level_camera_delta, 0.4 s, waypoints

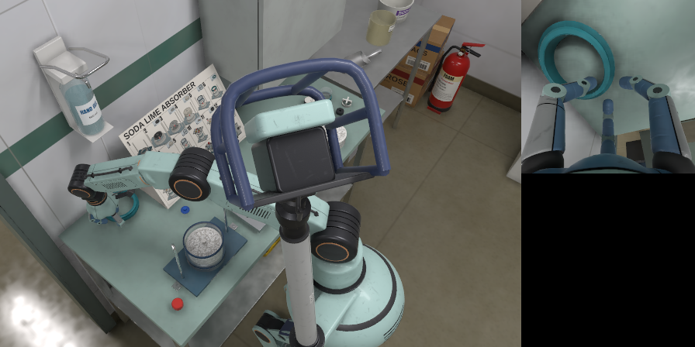R -468 1247 747, 2 99 14, -14 14 -98, 38, tips 0 -27 147, 24 14 147, -23 13 147. Base. Camera 1283, 0 80 60, 100 0 0

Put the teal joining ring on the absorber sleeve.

R501515503500500500501t500500500i500500500m500501500
